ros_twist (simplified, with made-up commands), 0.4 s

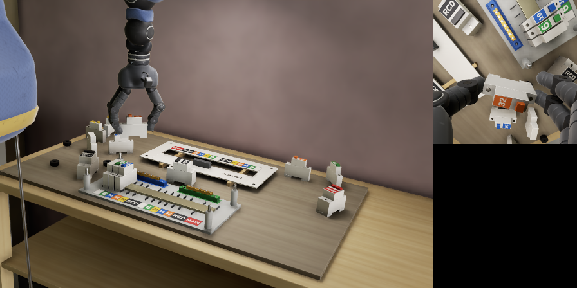R 663 -92 156, 2 1 -100, -73 68 -1, 71, tips 0 -39 179, 15 56 178, -15 52 179. Base. Camera -533 -772 598, 89 32 -33, 37 -93 8

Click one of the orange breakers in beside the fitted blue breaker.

twist: {linear: {x: -0.205, y: -0.143, z: 0.000}, angular: {x: -0.01, y: 0.01, z: 1.43}}
gripper: {position: 0.056}
thumb: {thumb_x: 0.000, thumb_y: 0.000, thumb_z: 0.000}
index: {index_x: 0.000, index_y: 0.000, index_z: 0.000}
middle: {middle_x: 0.000, middle_y: 0.000, middle_z: 0.000}
cmd_vel: {linear: {x: 0.000, y: 0.000}, angular: {z: 0.000}}
